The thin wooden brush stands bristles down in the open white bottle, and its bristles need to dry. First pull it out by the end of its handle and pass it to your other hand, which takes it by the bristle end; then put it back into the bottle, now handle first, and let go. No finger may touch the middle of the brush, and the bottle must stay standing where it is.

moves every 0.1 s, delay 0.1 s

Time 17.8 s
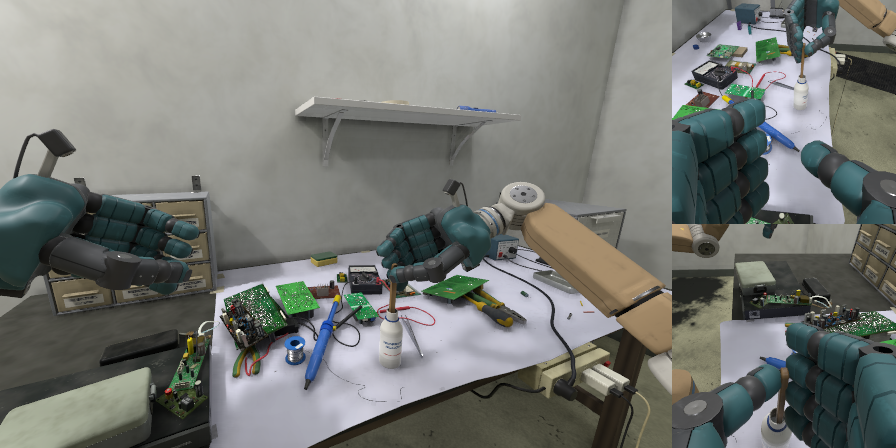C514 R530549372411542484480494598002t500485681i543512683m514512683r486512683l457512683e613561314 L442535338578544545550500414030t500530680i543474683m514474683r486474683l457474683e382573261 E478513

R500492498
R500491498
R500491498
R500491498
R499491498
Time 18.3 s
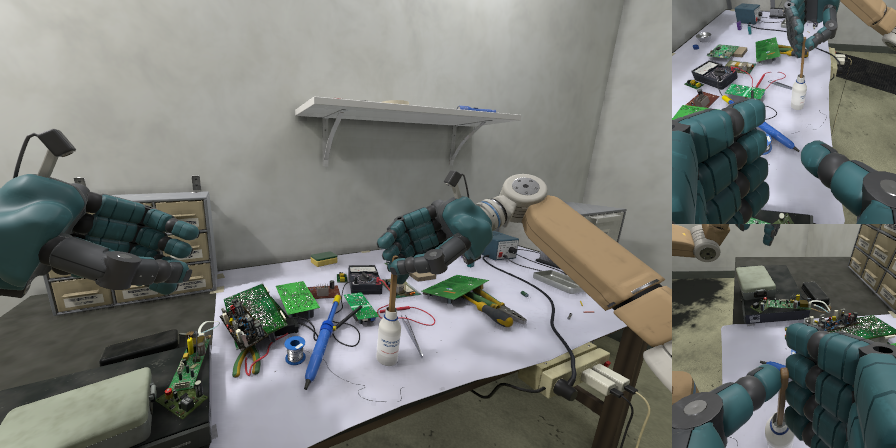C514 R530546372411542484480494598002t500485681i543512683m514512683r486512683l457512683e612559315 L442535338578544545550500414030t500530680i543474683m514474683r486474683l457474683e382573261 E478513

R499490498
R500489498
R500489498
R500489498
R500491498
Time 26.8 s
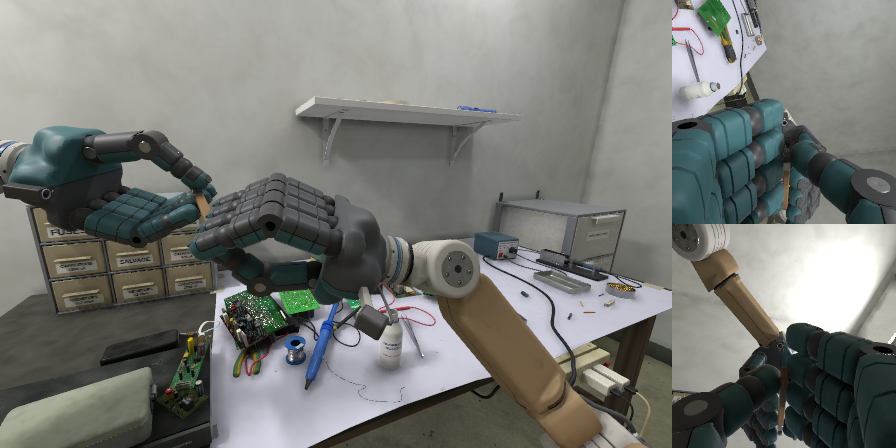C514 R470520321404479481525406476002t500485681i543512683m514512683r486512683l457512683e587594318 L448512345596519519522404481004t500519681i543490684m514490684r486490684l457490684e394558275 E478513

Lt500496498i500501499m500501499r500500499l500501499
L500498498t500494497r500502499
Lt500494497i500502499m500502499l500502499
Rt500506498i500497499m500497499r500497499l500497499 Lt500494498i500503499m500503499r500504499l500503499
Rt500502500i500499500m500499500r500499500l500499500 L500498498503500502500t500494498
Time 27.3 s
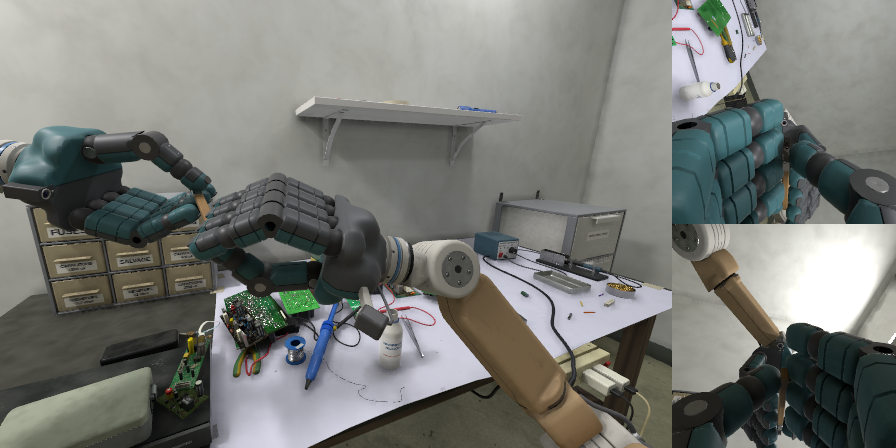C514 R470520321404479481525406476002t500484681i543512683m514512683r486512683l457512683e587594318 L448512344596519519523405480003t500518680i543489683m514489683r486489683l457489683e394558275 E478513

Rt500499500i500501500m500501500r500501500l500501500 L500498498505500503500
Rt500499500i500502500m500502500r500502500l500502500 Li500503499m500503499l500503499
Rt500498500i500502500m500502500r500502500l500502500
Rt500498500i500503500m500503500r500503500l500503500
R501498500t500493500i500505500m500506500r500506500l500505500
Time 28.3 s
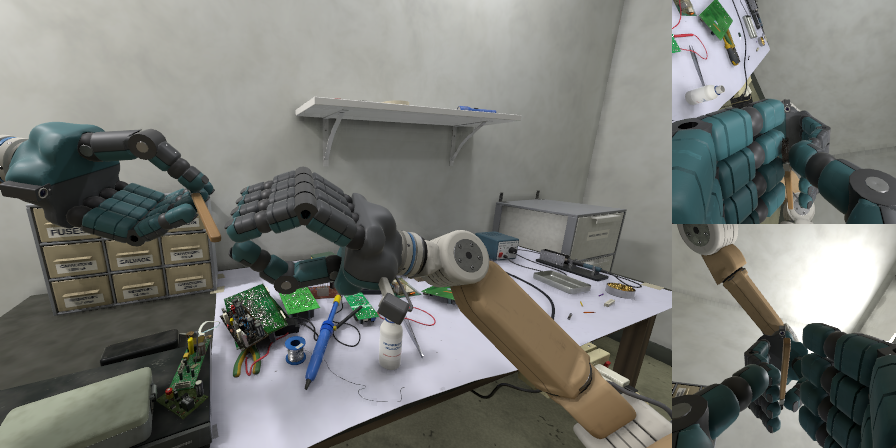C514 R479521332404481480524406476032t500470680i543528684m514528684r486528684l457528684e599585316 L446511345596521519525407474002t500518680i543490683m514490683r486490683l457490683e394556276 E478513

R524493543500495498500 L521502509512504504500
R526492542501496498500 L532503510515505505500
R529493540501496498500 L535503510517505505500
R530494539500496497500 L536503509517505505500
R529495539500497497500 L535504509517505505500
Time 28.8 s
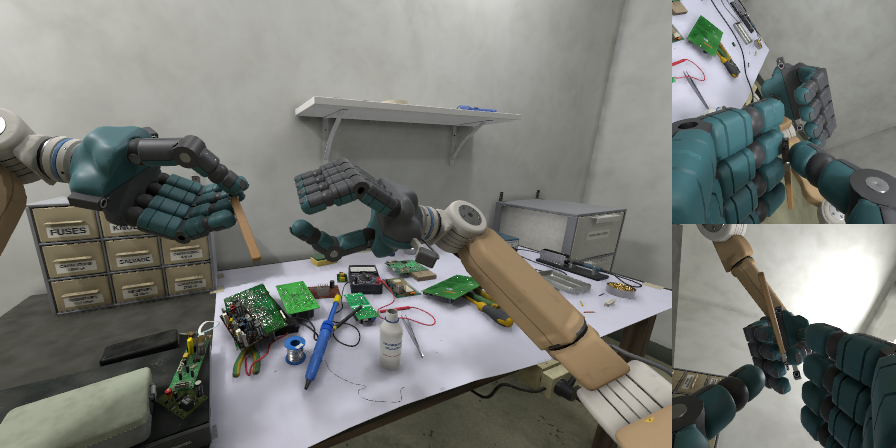C514 R495518357405486472521405477034t500469680i543528684m514528684r486528684l457528684e598576320 L464514352595525517530422445002t500518680i543490683m514490683r486490683l457490683e404555282 E478513

R529495538501498497500 L535505509517505505500
R529495538 L535506509517505504500
R530495538501499498500 L535506510517505504500
R531494536501499498500 L535506510517505505500
R533493532500501497500 L536507509518505505500
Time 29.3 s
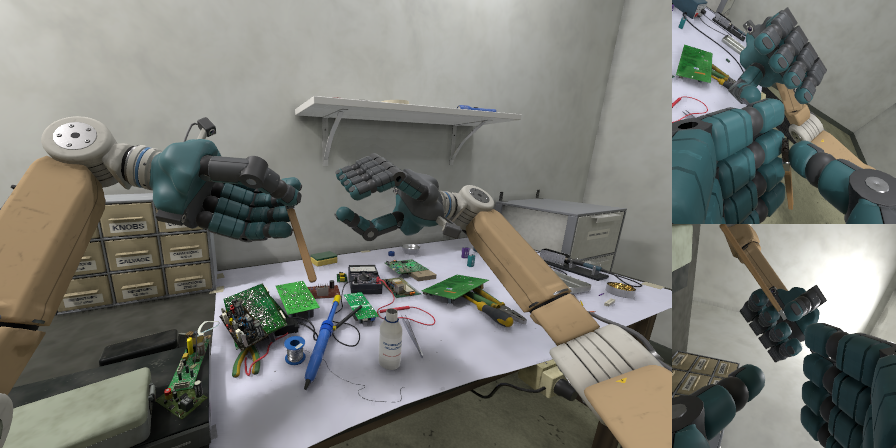C514 R510517377406489469519405476034t500468680i543528684m514528684r486528684l457528684e590565327 L482517358595528515529444422002t500518680i543490683m514490683r486490683l457490683e418555288 E478513

R536494528500503497500 L536507508517504505500
R541495523500506496500 L535508508517504505500
R544496517500509495500 L535508509517505505500
R546495512501511494500 L536509509517505505500
R546495509501512494500 L536509508517504505500
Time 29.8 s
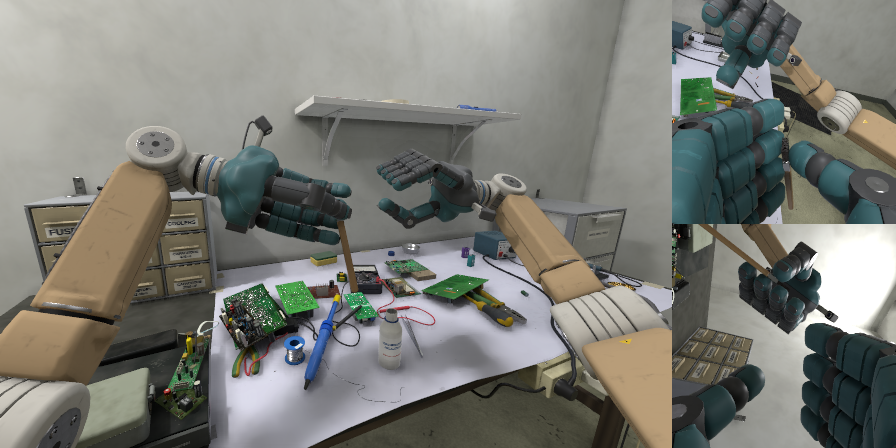C514 R536515391401497483507404474034t500468680i543528684m514528684r486528684l457528684e593552327 L503524364593533515523479405002t500518680i543490683m514490683r486490683l457490683e432555291 E478513

R540495505501511494500 L535510508517504505500
R533496502501510495500 L534510508517504504500
R523496500501508496500 L531511507515503504500
R515497498500505497500 L526512506511502503500
R507497497 L517511504506501502500
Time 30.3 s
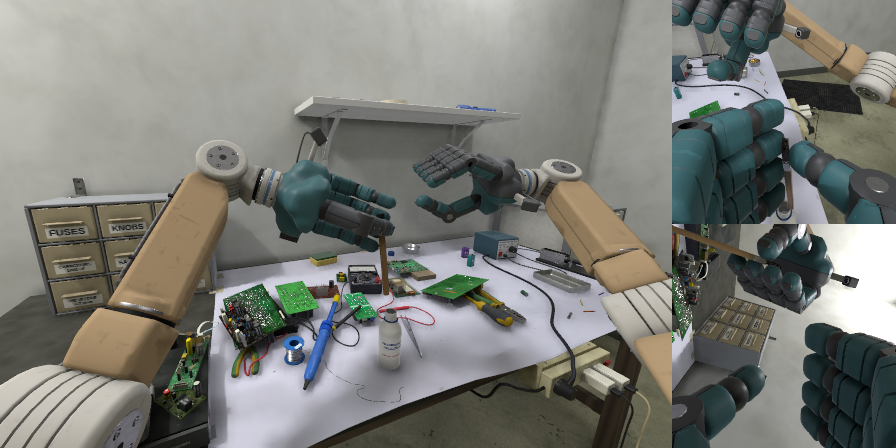C514 R550514393400505497496404473034t500468680i543528684m514528684r486528684l457528684e603548322 L520531369592535518517505402002t500518680i543490683m514490683r486490683l457490683e444556292 E478513

L510509502
R498499497 L504505500
hold
R499498497501501500500
hold
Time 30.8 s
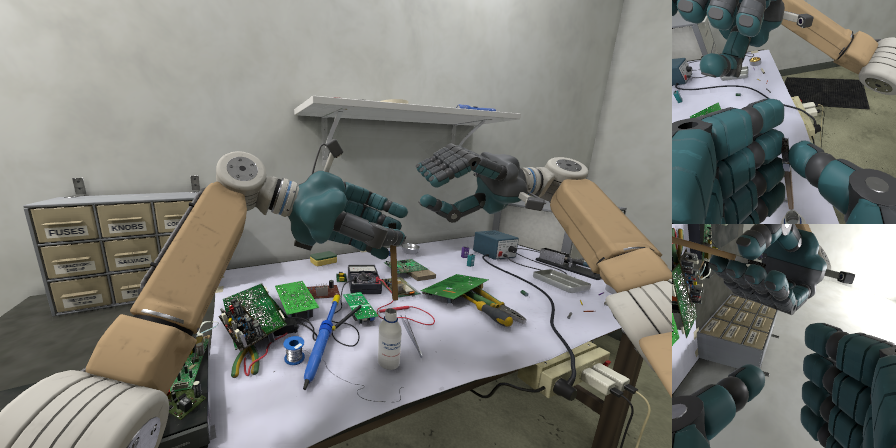C514 R550514393400505498496404473034t500468680i543528684m514528684r486528684l457528684e603547321 L522533370592536518517506402002t500518680i543490683m514490683r486490683l457490683e447557292 E478513

hold
R499499497500500500500 L499502499500500501500
L499506500499501502500
L499507499499501503500
L499505498499501503500
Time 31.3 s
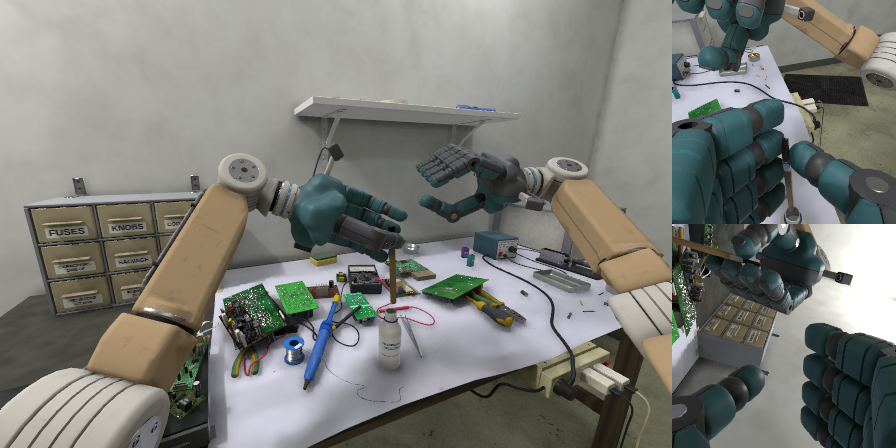C514 R550514393400505498496404473034t500468680i543528684m514528684r486528684l457528684e603548321 L522536371591538517516505401002t500518680i543490683m514490683r486490683l457490683e447556292 E478513

L499502498
L499499498
hold
hold
L499500497
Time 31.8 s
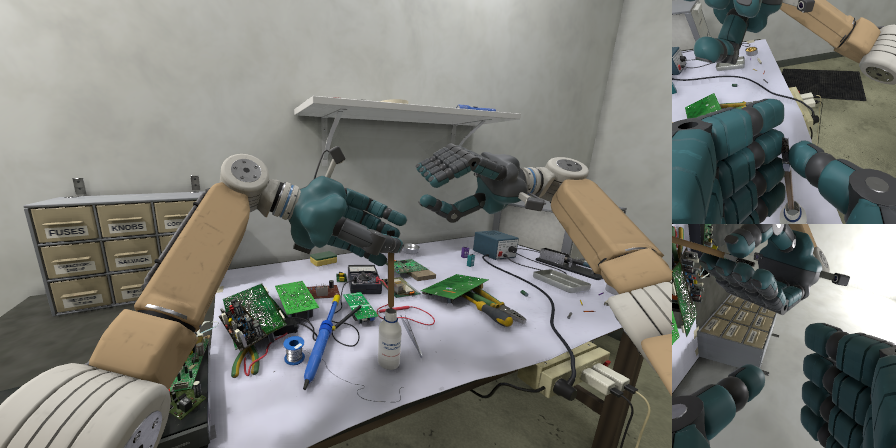C514 R550514393400505498496404473034t500468680i543528684m514528684r486528684l457528684e603548321 L522537371590540516515505401002t500518680i543490683m514490683r486490683l457490683e447555292 E478513

L499502497
L500503497
L500503497
L500504497
L500505498
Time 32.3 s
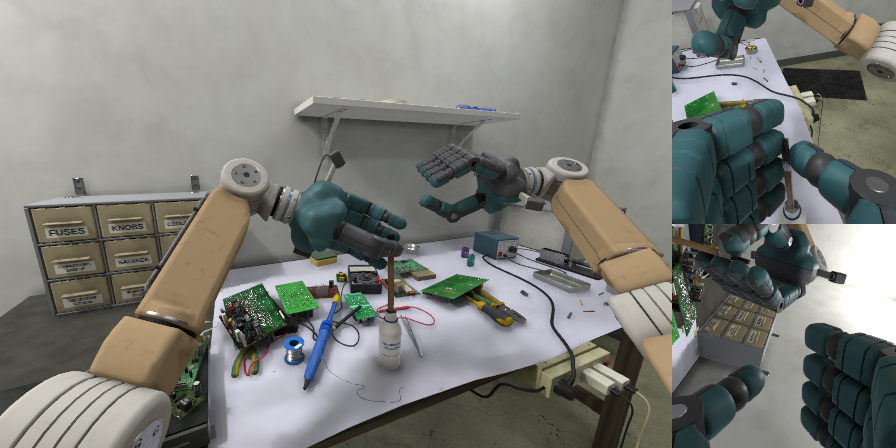C514 R550514393400505498496404473034t500468680i543528684m514528684r486528684l457528684e603548321 L522539371590540516516505401002t500518680i543490683m514490683r486490683l457490683e447558292 E478513

L500503498
hold
hold
L500507497
L500516497
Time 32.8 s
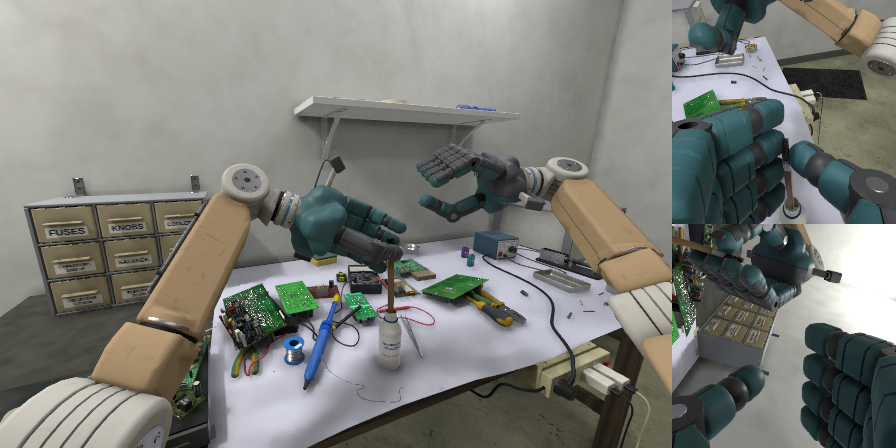C514 R550514393400505498496404473034t500468680i543528684m514528684r486528684l457528684e603548321 L522543371590540516516505401002t500518680i543490683m514490683r486490683l457490683e447560291 E478513

L501523498
L501524499
L500524498
L500524497
L501524498
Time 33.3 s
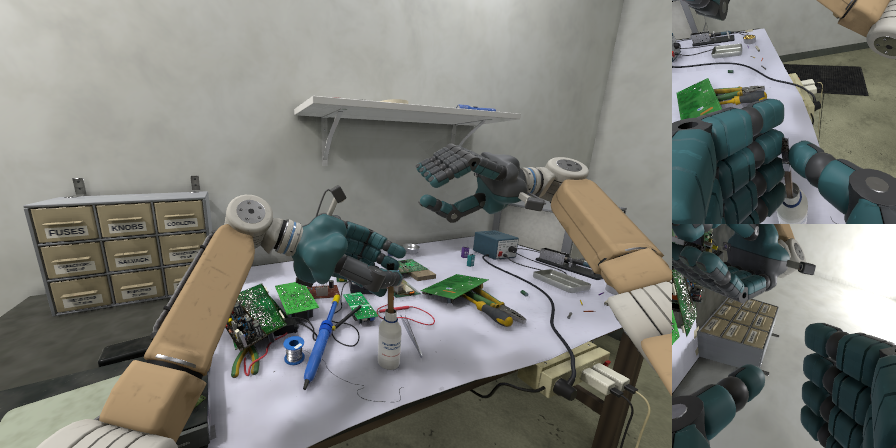C514 R550514393400505498496404473034t500468680i543528684m514528684r486528684l457528684e603547321 L522557371590540516516505401002t500518680i543490683m514490683r486490683l457490683e449571289 E478513

L501523498
L500520498500500501500
L500514498
L500506498
L500501498
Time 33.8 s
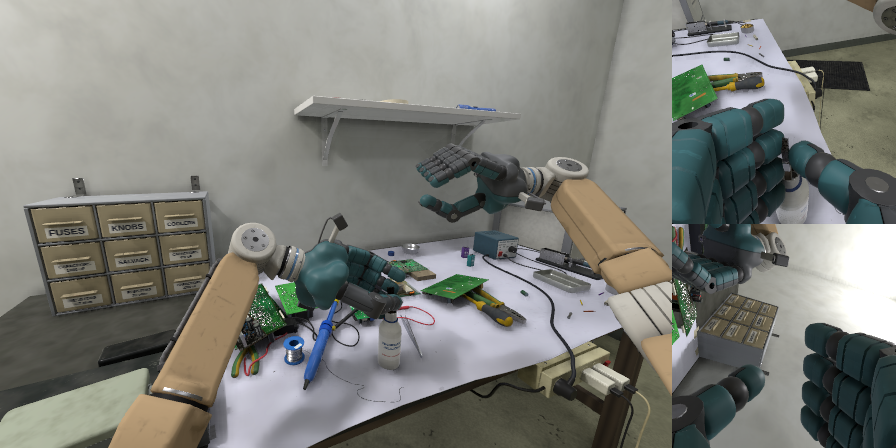C514 R550514393400505498496404473034t500468680i543528684m514528684r486528684l457528684e603547321 L523565371590540516515505401002t500518680i543490683m514490683r486490683l457490683e450577287 E478513

hold
hold
Lt500497499i500501499m500502499r500502499l500501499
Lt500499500i500501500m500501500r500501500l500501500
Lt500501500i500499500m500499500r500499500l500499500
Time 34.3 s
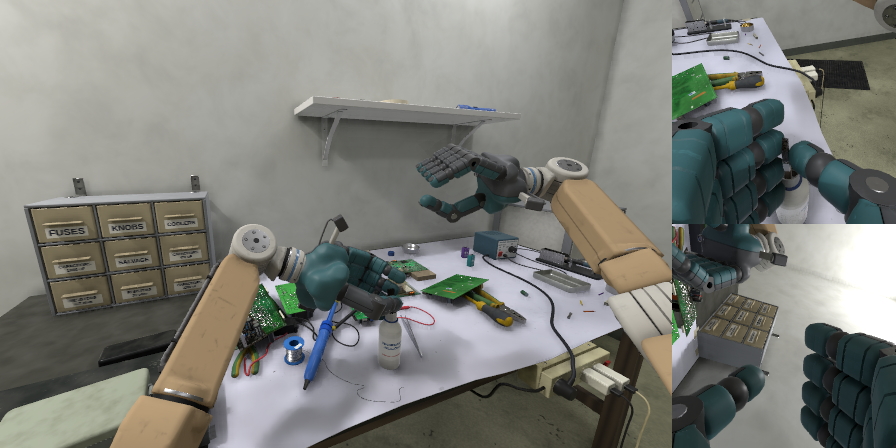C514 R550514393400505498496404473034t500468680i543528684m514528684r486528684l457528684e603548321 L523566371590541516515505401003t500518680i543490683m514490683r486490683l457490683e450576287 E478513

Lt500502500i500498500m500498500r500498500l500498500
Lt500503500i500497500m500497500r500497500l500497500
Lt500503500i500497500m500497500r500497500l500497500
Lt500509500i500489500m500489500r500489500l500489500
Lt500514500i500484500m500484500r500484500l500484500
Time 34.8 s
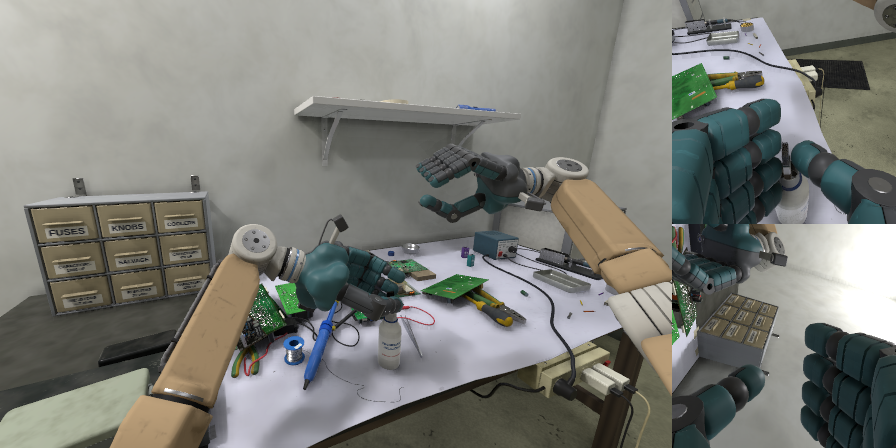C514 R550514393400505498496404473034t500468680i543528684m514528684r486528684l457528684e603548321 L523566371590541516515505401012t500522680i543485684m514485684r486485684l457485684e450576287 E478513

Lt500517500i500483500m500483500r500483500l500483500
Lt500512500i500487500m500487500r500487500l500487500
Lt500507500
hold
hold
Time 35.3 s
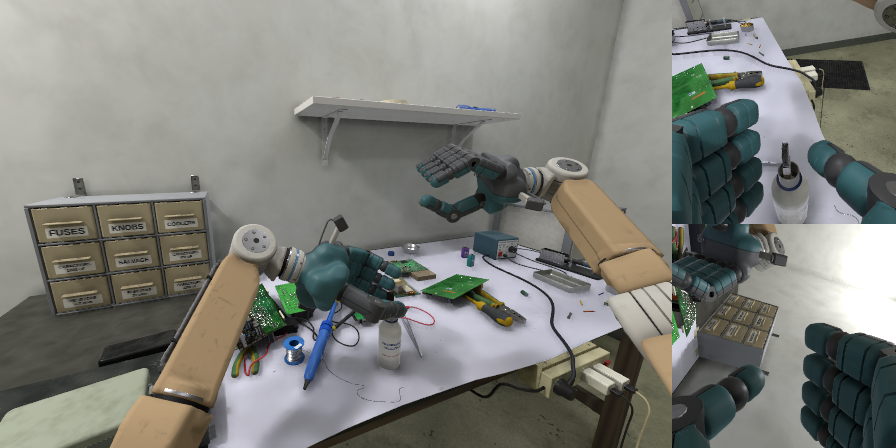C514 R550514393400505498496404473034t500468680i543528684m514528684r486528684l457528684e603548321 L523566371590540516515505401044t500536680i543467684m514467684r486467684l457467684e450577287 E478513

hold
hold
hold
hold
hold
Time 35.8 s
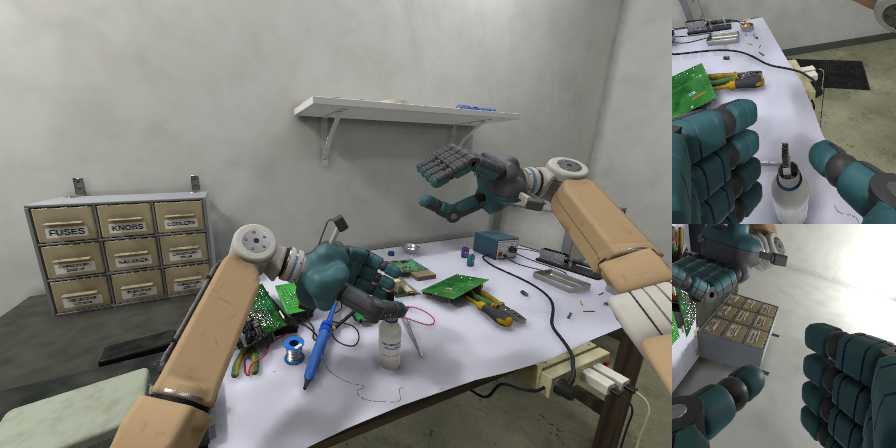C514 R550514393400505498496404473034t500468680i543528684m514528684r486528684l457528684e603548321 L523566371590540516515505401045t500537681i543466684m514466684r486466684l457466684e450577287 E478513

L495496497
L488492496
L481488495
L476483494
L471478493
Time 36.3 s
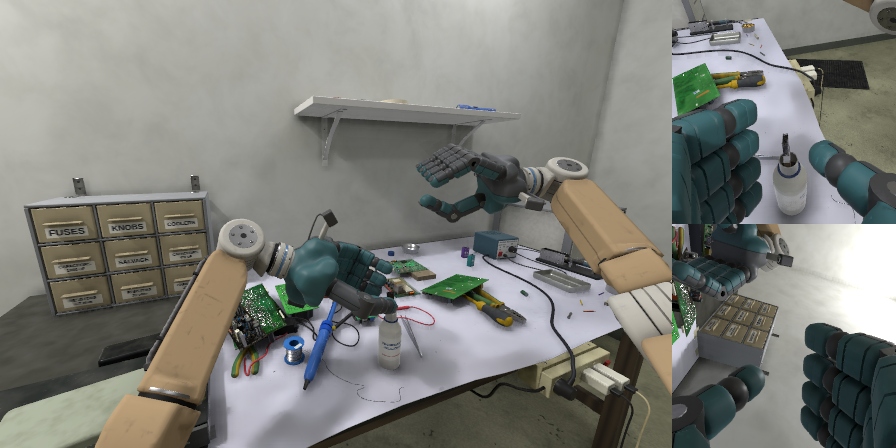C514 R550514393400505498496404473034t500468680i543528684m514528684r486528684l457528684e603548321 L514560369590541517516505401045t500537681i543466684m514466684r486466684l457466684e445576287 E478513

L468473492
L468472493
L472474493
L479480494
L486486496
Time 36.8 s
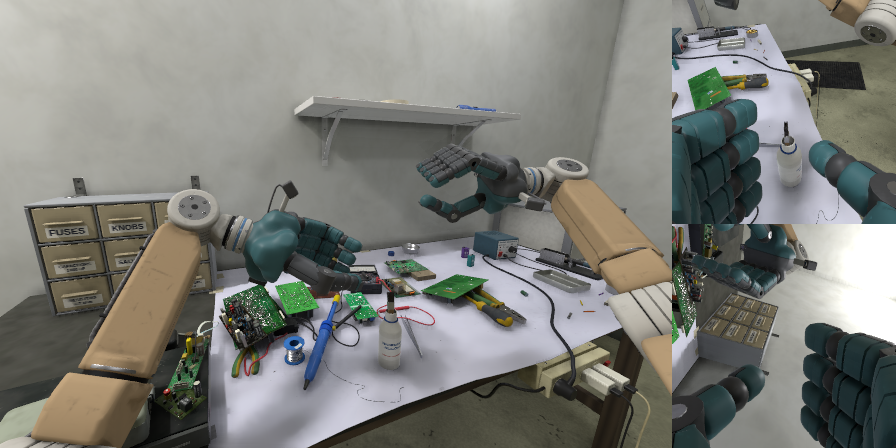C514 R550514393400505498496404473034t500468680i543528684m514528684r486528684l457528684e603548321 L500549367590541517516505401045t500537681i543466684m514466684r486466684l457466684e434570289 E478513

L492491497
hold
L499498498
hold
hold
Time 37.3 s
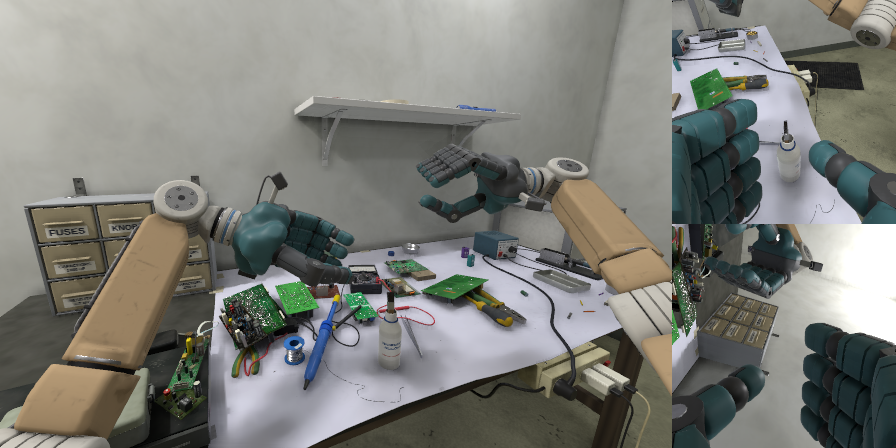C514 R550514393400505498496404473034t500468680i543528684m514528684r486528684l457528684e603548321 L498547366590540516516505401045t500537680i543466684m514466684r486466684l457466684e433569289 E478513

hold
hold
hold
hold
hold
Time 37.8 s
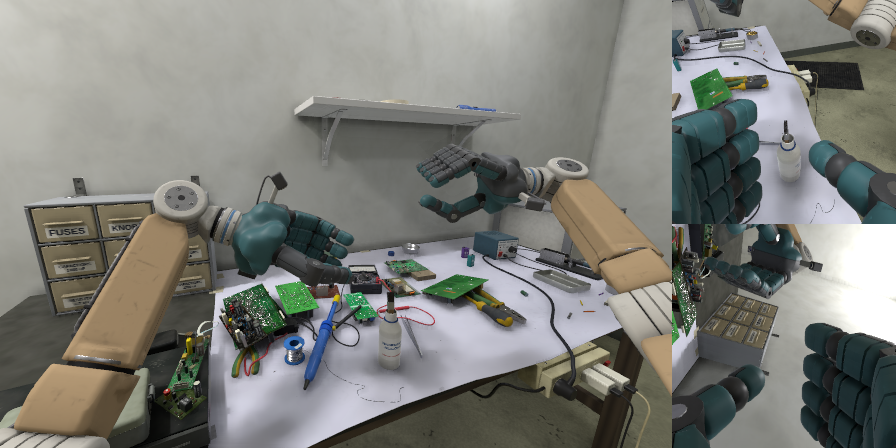C514 R550514393400505498496404473034t500468680i543528684m514528684r486528684l457528684e603548321 L498547366590540516516505401045t500537681i543466684m514466684r486466684l457466684e433569289 E478513

hold
hold
hold
hold
hold
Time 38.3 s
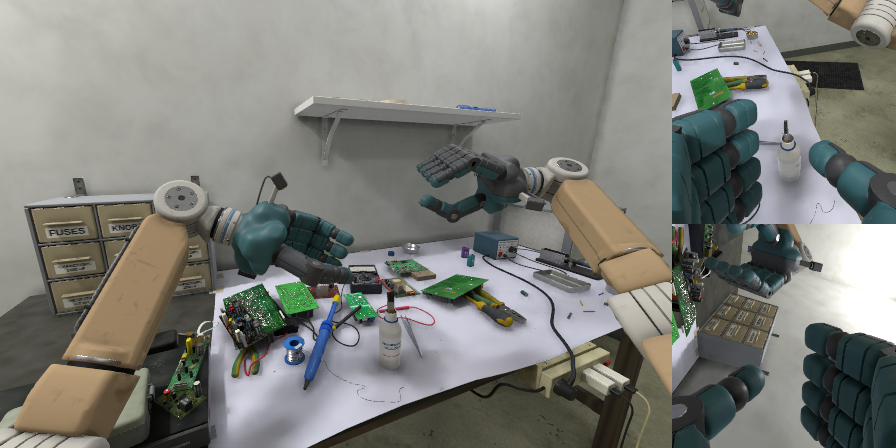C514 R550514393400505498496404473034t500468680i543528684m514528684r486528684l457528684e603548321 L498547366590540516516505401045t500537680i543466684m514466684r486466684l457466684e433569289 E478513

hold
hold
hold
hold
hold
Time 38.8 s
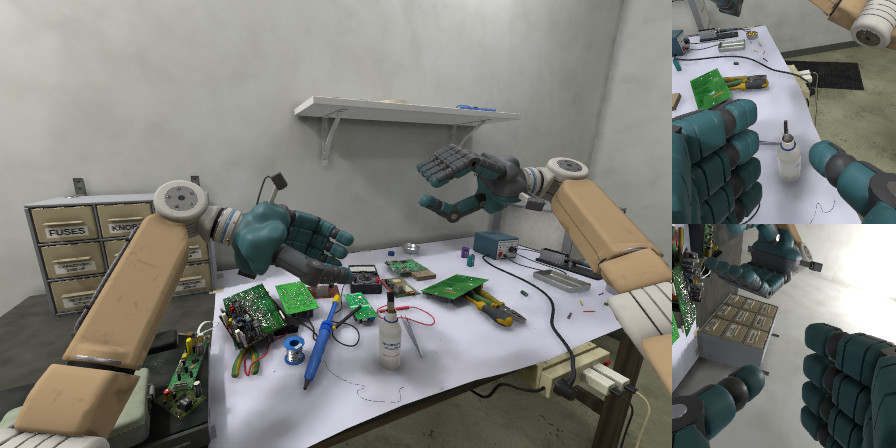C514 R550514393400505498496404473034t500468680i543528684m514528684r486528684l457528684e603548321 L498547366590540516516505401045t500537681i543466684m514466684r486466684l457466684e433569289 E478513

done
